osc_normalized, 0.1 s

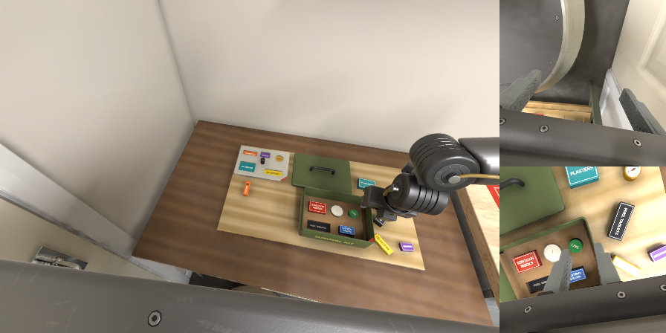R 431 -306 935, 32 -6 -95, -20 -98 -1, 32. L 71 275 425, 9 0 -100, 21 98 2, 110. Camera 122 9 1519, 57 7 -82, 12 -99 0

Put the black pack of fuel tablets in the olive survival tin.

[0.004, -0.077, -0.013, 0.000, 0.010, -0.097, 0.20, 0.000, 0.000, 0.000, 0.000, 0.000, 0.000, -1.00]
